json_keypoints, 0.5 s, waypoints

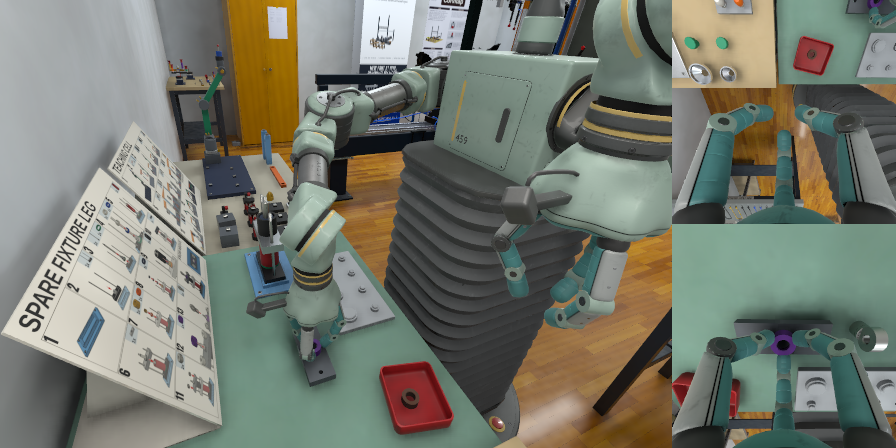R 505 132 32, 0 0 -100, -51 -86 0, 24, tips 0 -21 146, 16 10 146, -18 10 146. L 339 356 290, -1 0 -100, 49 -87 0, 29, tips 0 23 146, 20 -11 146, -20 -11 146. Base. Camera 630 490 505, -35 -79 -51, -92 38 4
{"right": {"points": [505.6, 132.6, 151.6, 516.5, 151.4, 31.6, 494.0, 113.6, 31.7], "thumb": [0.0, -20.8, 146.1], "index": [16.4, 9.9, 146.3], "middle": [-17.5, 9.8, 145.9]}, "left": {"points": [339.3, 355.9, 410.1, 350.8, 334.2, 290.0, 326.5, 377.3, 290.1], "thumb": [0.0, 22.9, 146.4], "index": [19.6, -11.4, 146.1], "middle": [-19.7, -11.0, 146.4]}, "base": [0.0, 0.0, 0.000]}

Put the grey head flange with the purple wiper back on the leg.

{"right": {"points": [505.9, 132.6, 248.9, 513.2, 145.1, 128.9, 498.2, 119.9, 128.9], "thumb": [0.0, -11.3, 142.1], "index": [5.0, 1.9, 140.4], "middle": [-6.5, 4.3, 140.4]}, "left": {"points": [339.1, 356.3, 410.2, 350.7, 334.2, 290.2, 326.4, 377.0, 290.1], "thumb": [0.0, 22.3, 146.4], "index": [19.7, -11.5, 146.0], "middle": [-19.2, -9.8, 146.2]}, "base": [0.4, 0.1, 0.000]}
